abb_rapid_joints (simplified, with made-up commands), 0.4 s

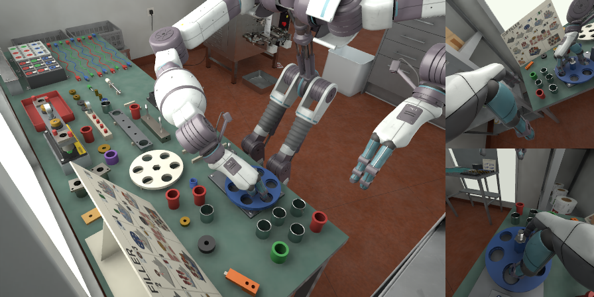R joints 97 -2 -89 70 111 -59 -21, 565 360 30, -45 0 -89, 0 100 0, 52, tips 22 8 153, 21 104 154, 9 56 79. L joints 80 125 -66 129 89 -38 19, 416 598 227, 0 1 -100, -100 -9 0, 119, tips 21 14 152, 34 -130 154, 9 -130 154. Torso joints 467. Base. Camera 1019 753 710, -48 -57 -67, -78 62 3
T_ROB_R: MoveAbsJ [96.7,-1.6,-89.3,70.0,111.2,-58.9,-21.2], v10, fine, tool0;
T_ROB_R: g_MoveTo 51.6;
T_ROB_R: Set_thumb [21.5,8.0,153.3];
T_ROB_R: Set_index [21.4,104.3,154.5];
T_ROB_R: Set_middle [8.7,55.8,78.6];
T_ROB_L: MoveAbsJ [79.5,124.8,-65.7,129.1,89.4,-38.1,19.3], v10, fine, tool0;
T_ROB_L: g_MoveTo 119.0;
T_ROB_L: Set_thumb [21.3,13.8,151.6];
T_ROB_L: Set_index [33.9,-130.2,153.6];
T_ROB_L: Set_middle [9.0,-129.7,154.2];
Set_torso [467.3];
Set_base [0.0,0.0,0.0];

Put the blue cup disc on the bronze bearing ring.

T_ROB_R: MoveAbsJ [96.5,-1.7,-89.3,69.9,111.1,-58.8,-21.3], v10, fine, tool0;
T_ROB_R: g_MoveTo 52.8;
T_ROB_R: Set_thumb [21.5,7.0,153.3];
T_ROB_R: Set_index [21.4,105.3,154.5];
T_ROB_R: Set_middle [8.8,55.9,78.5];
T_ROB_L: MoveAbsJ [78.1,118.8,-64.0,125.5,90.5,-38.6,14.5], v150, fine, tool0;
T_ROB_L: g_MoveTo 97.3;
T_ROB_L: Set_thumb [21.4,-3.6,152.8];
T_ROB_L: Set_index [33.8,-119.2,154.0];
T_ROB_L: Set_middle [8.9,-117.1,154.1];
